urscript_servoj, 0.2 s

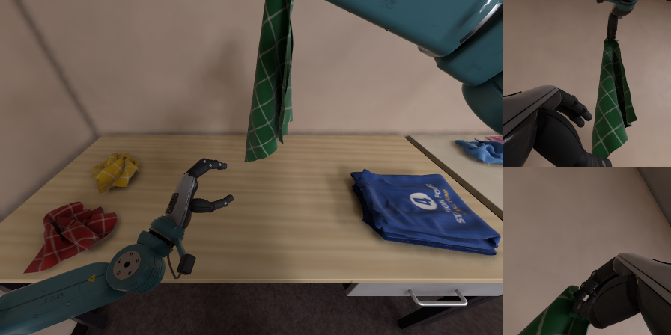R joints 120 13 -77 83 15 -84 70, 658 -57 1387, 85 -15 -50, 50 -8 86, 0, tips 18 41 123, 23 56 125, 4 56 124. L joints 38 48 -63 132 -52 -44 131, 481 63 1031, 61 -73 -30, -64 -24 -73, 60, tips 15 -9 125, 21 -84 126, 4 -84 125. Torso joints 278. Base. Head 0 40. Camera 165 0 1342, 77 0 -64, 0 -100 0
servoj([2.1001, 0.2222, -1.3383, 1.4517, 0.2601, -1.4694, 1.2285]) # right
rq_move(255) # right
set_thumb([0.018, 0.041, 0.123]) # right
set_index([0.023, 0.056, 0.125]) # right
set_middle([0.004, 0.056, 0.124]) # right
servoj([0.6614, 0.8391, -1.1052, 2.3034, -0.9115, -0.7758, 2.2830]) # left
rq_move(96) # left
set_thumb([0.015, -0.009, 0.125]) # left
set_index([0.021, -0.084, 0.126]) # left
set_middle([0.004, -0.084, 0.125]) # left
set_torso([0.278])
set_base([0.000, 0.000, 0.0000])
set_head([-0.0013, 0.6982])

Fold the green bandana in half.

servoj([2.1252, 0.1841, -1.3693, 1.4122, 0.2576, -1.5236, 1.2466]) # right
set_thumb([0.019, 0.063, 0.113]) # right
set_index([0.020, 0.038, 0.117]) # right
set_middle([0.004, 0.048, 0.121]) # right
servoj([0.6337, 0.7822, -1.0930, 2.3190, -0.8903, -0.8557, 2.2862]) # left
set_middle([0.004, -0.085, 0.125]) # left
set_torso([0.277])
